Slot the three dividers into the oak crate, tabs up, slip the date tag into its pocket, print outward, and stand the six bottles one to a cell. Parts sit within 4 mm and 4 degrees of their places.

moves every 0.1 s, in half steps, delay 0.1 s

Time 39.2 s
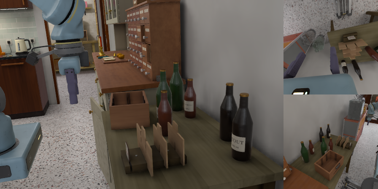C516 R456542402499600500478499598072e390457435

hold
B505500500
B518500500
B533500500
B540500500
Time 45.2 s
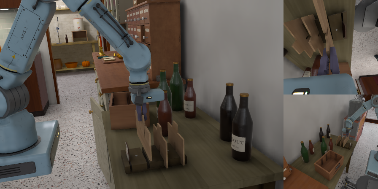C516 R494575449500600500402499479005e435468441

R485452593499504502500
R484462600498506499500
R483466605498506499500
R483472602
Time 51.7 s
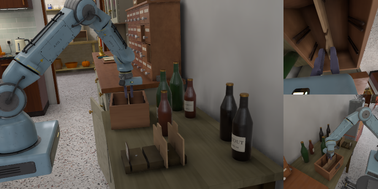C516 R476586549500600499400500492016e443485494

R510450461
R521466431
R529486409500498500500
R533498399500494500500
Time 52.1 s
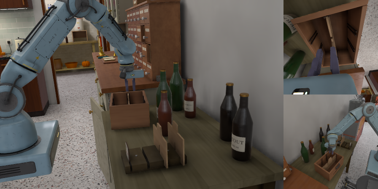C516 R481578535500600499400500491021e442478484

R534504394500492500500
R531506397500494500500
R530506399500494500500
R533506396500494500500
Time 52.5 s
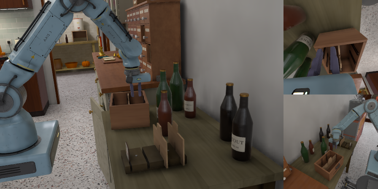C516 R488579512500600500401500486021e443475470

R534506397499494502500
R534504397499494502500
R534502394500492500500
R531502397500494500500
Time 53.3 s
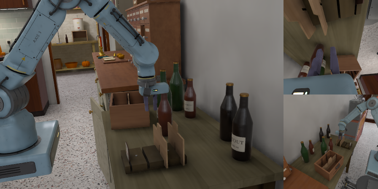C516 R503580467499600500402499479021e446475444

R525506423
R517504444
R509504471
R505506486
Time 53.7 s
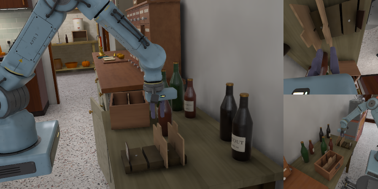C516 R507581454499600500402499479021e447477437

hold
hold
hold
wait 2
R502512501
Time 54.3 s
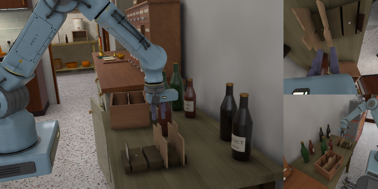C516 R507582453499600500402499479021e448477437

R504524501
R504538501
R502542501
R502534501
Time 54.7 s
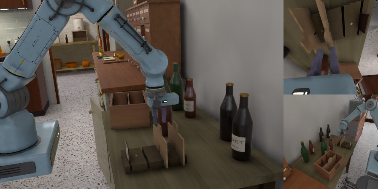C516 R507588453499600500402499479021e452481437

R502518501
R500508500
hold
hold
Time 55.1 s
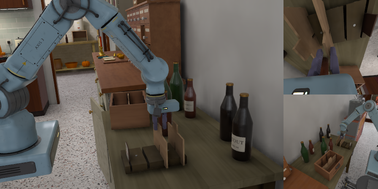C516 R508592454499600500402499479021e453482437

R500498500500500500479
hold
hold
hold
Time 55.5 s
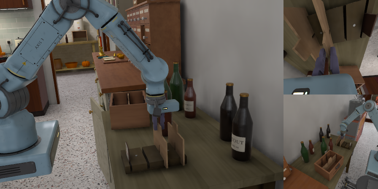C516 R508592454499600500402499479005e453482437

hold
hold
hold
hold
R500488500
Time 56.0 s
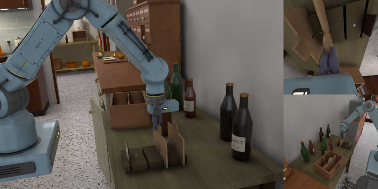C516 R508592454499600500402499479005e453482437

R500470500
R500444500
R499428507
R492424536
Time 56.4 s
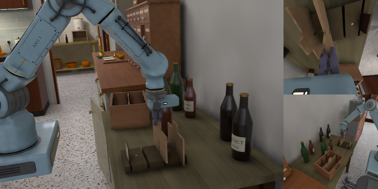C516 R508583454499600500402499479005e447477438

R486432565500504500500
R480442586499520502500
R478456595499538502500
R477468602498552499500
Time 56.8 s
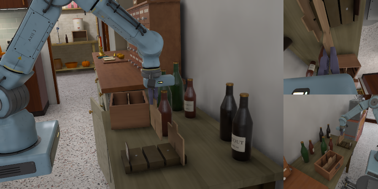C516 R504569469499600500401499490005e441471448

R476474604498560499500
R474478602497562500500
R474478605499566502500
R476480607499566502500
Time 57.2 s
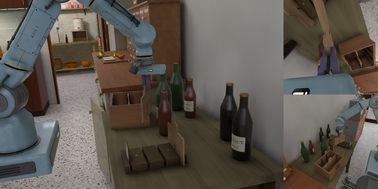C516 R499563491499600498406500535005e437469462

R477482605497564503500
R474484605497564503500
R474484605499564502500
R474484605499564502500
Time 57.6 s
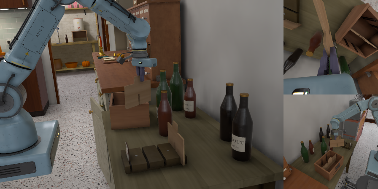C516 R493559515497600497434500575005e435471476

R475486608499564502500
R476488607500562503500
R476490607500558503500
R476496604500542503500
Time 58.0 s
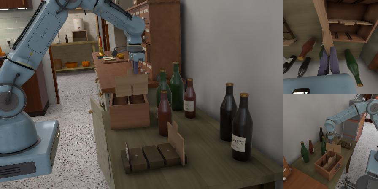C516 R487556539494600498477500597005e434475490

R477504599502524501500
R481514579
R488524553500502500500
R495520527
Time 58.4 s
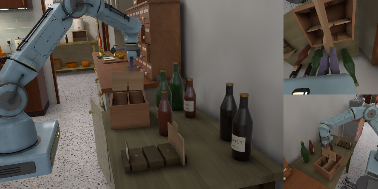C516 R483558558493600499493500600005e435482501

R498516511
hold
hold
hold
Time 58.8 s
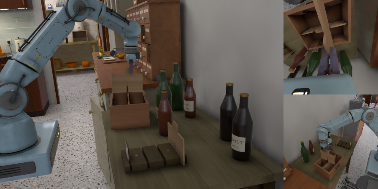C516 R482560560493600499493500600005e435483502

hold
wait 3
R500508497
R500514497
R500516500
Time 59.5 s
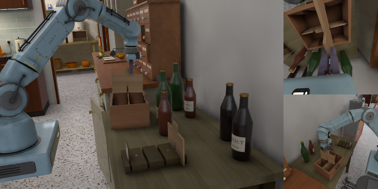C516 R482561560493600499493500600005e435483502

R500514500
R500512500
R501510498
R503512500
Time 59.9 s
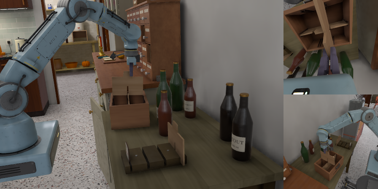C516 R482564560493600499493500600005e436484503

R503512500
R502512501500500497500
R497514500
R496518499500500494500
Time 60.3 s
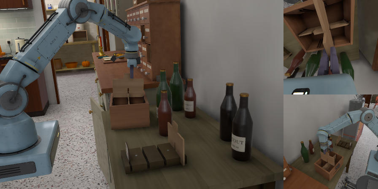C516 R482567560494600499493501600005e436485503

R494520498501500493500e497496497
R493526499501500493500e498498499
R496530499500500494500
R497532500
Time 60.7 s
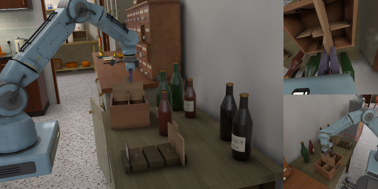C516 R481573560499600499493501600005e436485504

R500528500
R500520500
R500508500
R500510500
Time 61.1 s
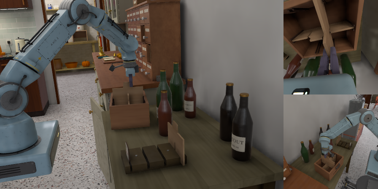C516 R481578560499600499493501600005e437487505

R500520500
R500532500
R500538500
R500540500
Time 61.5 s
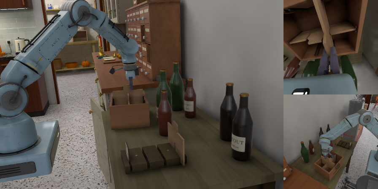C516 R481583560500600499493501600005e438489507

R500538500
R500528500
R500520500
R500510500
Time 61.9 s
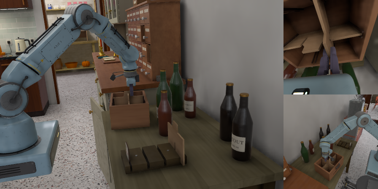C516 R481590560499600499493501600005e440492508

R498506499
hold
R500504500
hold
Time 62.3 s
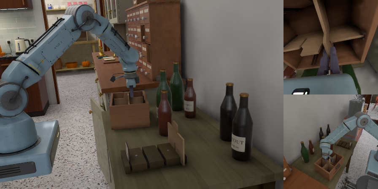C516 R481591560500600499493501600005e440492508

hold
R500500500
hold
hold
hold
R500500500500500500510
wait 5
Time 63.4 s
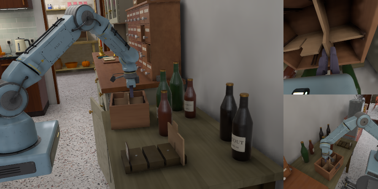C516 R481591560500600499493501600016e440492509

hold
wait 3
R500490500
R499476502
R500456500
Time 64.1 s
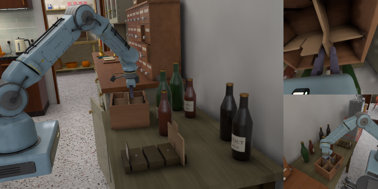C516 R481590560500600499493501600016e439491508

R505444491500500500505
R514452462
R524468433
R532482411500498500500
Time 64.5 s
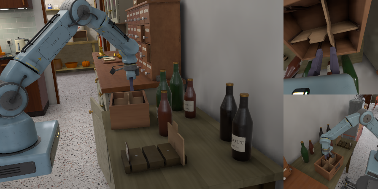C516 R483579554500600499493501600021e438484501

R536494404500492500500
R537502400500474500500
R540504397500454500500
R539504398500442500500
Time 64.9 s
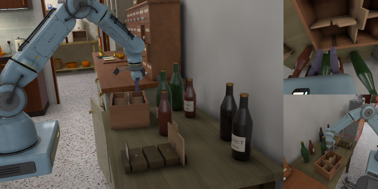C516 R491578533500600500478500598021e442480487

R536502401500438500500
R537502400498436499500
R539504398498434499500
R539504401500434500500
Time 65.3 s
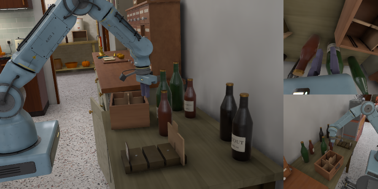C516 R500579510500600500436500577021e447478471

R537502400500436500500
R537502400500436500500
R539502398500434500500
R539504401500436500500
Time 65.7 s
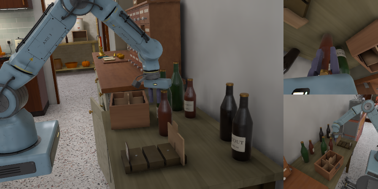C516 R508579488500600500407500537021e452480455

R540504400500436500500
R540504400499438502500
R536506407497446500500
R526506427498466499500
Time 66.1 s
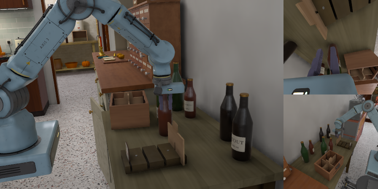C516 R517580467499600500400499490021e455484440

R520506446500484500500
R512506471
R506506487
hold
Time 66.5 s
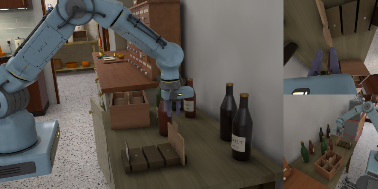C516 R521582457499600500402499479021e456486435

hold
R500500500
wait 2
R502512501
R502526501
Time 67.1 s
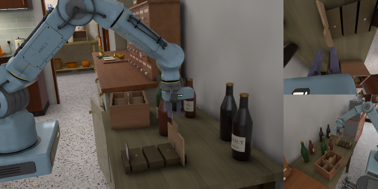C516 R521583456499600500402499479021e457486436

R503540500
R503544500
R502534501
R502518501
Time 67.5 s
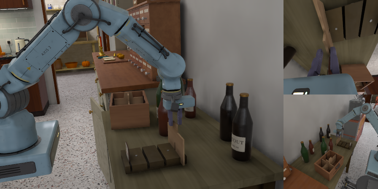C516 R522591457499600500402499479021e460491436

hold
hold
R500500500501500498479
hold
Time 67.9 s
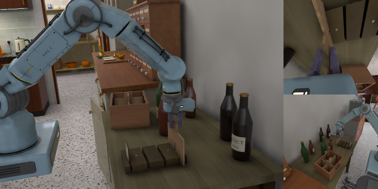C516 R522592457499600500402499479019e461491435

hold
hold
hold
hold
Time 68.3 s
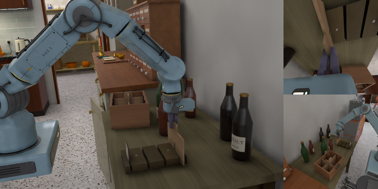C516 R522592457499600500402500479005e461491435

hold
hold
R500486500
R500470500
R499448502
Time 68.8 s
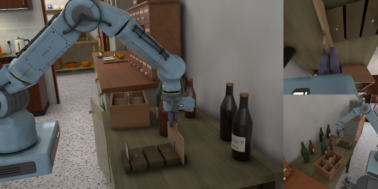C516 R522589457500600500402500479005e459489435

R496432505
R480428525499502502500
R464434548499510502500
R446446567500530500500
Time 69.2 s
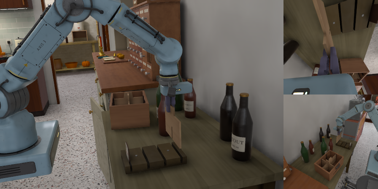C516 R517574462499600500402499483005e452481439

R440460575498548499500
R437470578497558500500e458462551
R435474584499564502500
R439476582499564502500
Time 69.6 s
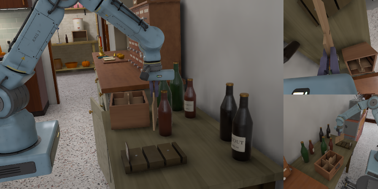C516 R503566479499600499403500525005e442471450

R442478588497566503500
R447482591497568503500
R454484592499566502500
R458484599499566502500
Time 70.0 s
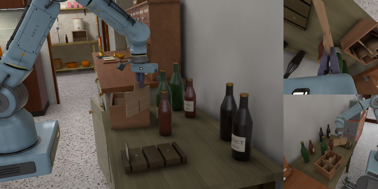C516 R492562499497600497427500568005e435468463

R466486603497566503500
R474490605499566504500
R483492605500564503500
R487494603500558503500
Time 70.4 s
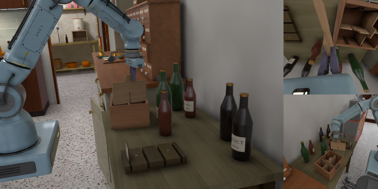C516 R485560522494600498469500595005e434470476

R490498600500548503500
R491502580499530502500
R494504556
R498506530
